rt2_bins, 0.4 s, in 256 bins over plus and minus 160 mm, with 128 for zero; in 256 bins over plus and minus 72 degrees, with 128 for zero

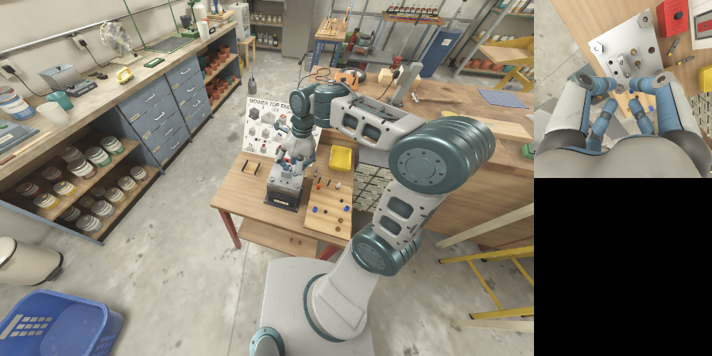R 456 144 246, 1 1 -100, 20 -98 -1, 34, tips 0 -27 158, 27 0 157, 0 27 158, -26 0 157. Base. Camera 13 175 748, 60 10 -80, 16 -99 0

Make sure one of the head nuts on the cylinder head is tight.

0 160 152 125 128 129 198 201 128 128 128 128 128 128 128 128 128 128 128 128 128 128 128
